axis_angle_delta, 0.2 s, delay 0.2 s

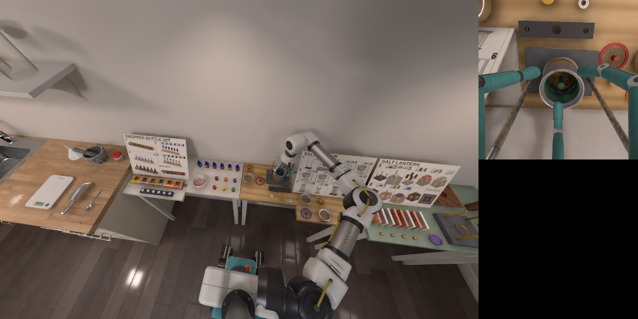R 626 -182 987, 1 0 -100, 45 89 0, 60, tips 0 -36 199, 32 18 199, -32 18 200. Base. Camera 76 5 1878, 56 9 -82, 16 -99 0

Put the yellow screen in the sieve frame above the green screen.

position: -8.0 -6.3 0.0; rotation: 0.00 0.03 1.00 9.2; gripper: 2.8; thumb: 0.0 1.4 0.0; index: -1.3 -0.8 0.0; middle: 1.3 -0.7 0.0
base: 0.0 0.0 0.0
